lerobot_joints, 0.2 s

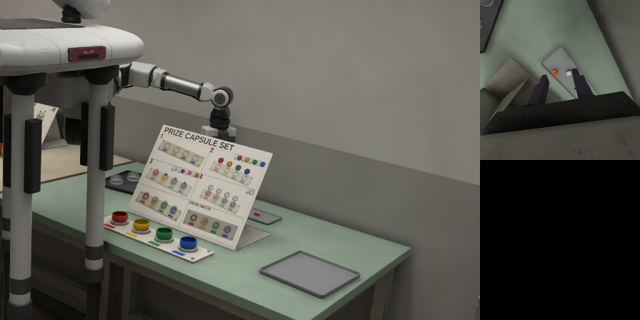R joints -29 110 94 105 72 82 50, 686 -198 996, 0 1 -100, 84 -55 -1, 46. Torso joints 664. Base. Camera -1266 -1265 1610, 86 43 -26, 47 -88 10
{"j1.pos": -28.9, "j2.pos": 109.7, "j3.pos": 94.3, "j4.pos": 104.7, "j5.pos": 71.7, "j6.pos": 81.7, "j7.pos": 49.5, "grip.pos": 42, "t1.pos": 664.3, "forward.pos": 0.0, "left.pos": 0.0, "turn_left.pos": 0.0}

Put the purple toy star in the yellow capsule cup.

{"j1.pos": -21.3, "j2.pos": 109.6, "j3.pos": 95.2, "j4.pos": 102.5, "j5.pos": 71.9, "j6.pos": 81.3, "j7.pos": 44.1, "grip.pos": 42, "t1.pos": 664.3, "forward.pos": -0.1, "left.pos": -0.2, "turn_left.pos": 0.0}
